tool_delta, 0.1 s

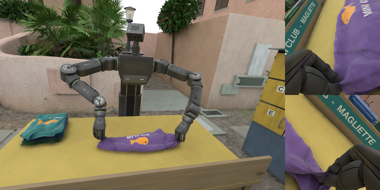R -189 494 655, 2 100 -7, 23 -8 -97, 0, tips 13 37 104, 18 45 106, 3 39 106, -11 38 102, -23 39 92. L 251 506 703, -2 100 -2, 71 3 71, 0, tips 12 -32 105, 19 -42 105, 6 -42 106, -11 -38 102, -24 -40 91. Base. Camera 1329, 2 32 95, 100 -7 0

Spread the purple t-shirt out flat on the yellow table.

R501508481498500497500t505535478i498478488m502489493r500500500l500501500 L501500459502500493500t505468483i497516492m498509495r500500500l500500500 B500500500
